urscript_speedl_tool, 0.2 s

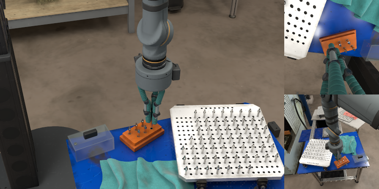R 36 827 928, 0 100 0, -34 0 -94, 7. Base. Camera 900, 0 62 78, 100 -1 0

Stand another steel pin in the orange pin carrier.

speedl(in_tool([0.000, 0.000, 0.005, 0.00, 0.00, 0.00]), a=5)
rq_move(255)
set_base([0.000, 0.000, 0.00])
